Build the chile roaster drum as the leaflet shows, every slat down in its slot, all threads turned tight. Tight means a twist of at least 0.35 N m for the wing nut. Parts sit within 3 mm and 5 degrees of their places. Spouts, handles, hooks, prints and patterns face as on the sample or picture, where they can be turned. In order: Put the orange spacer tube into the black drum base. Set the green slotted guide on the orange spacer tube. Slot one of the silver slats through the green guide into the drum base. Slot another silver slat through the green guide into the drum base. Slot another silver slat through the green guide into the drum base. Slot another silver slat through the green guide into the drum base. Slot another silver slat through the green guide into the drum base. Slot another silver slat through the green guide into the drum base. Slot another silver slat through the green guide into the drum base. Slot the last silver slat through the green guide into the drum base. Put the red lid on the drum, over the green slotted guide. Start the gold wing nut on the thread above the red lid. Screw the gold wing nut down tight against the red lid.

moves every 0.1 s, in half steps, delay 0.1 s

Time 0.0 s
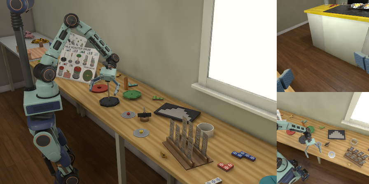C525 R440677633482543412402484512138e392583700

hold
R501494516502494500500
R502486540502486502500
R504486570504478502500
R508496596506470502500
R508502608508466504500
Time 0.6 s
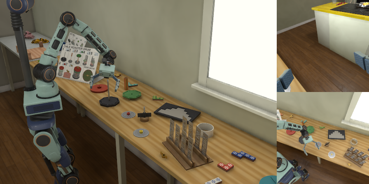C525 R441675644493546411401483499138e386580700

R508506610508464504500
R508510610508464504500
R508512610508466504500
R510512610508466502500
R510512608508466502500
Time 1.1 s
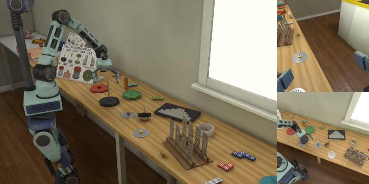C525 R444678678524553419409482462138e374577704

R508514608510466503500
R508514610510464503500
R508514610508464504500
R506516608508464504500
R508516612508464502500
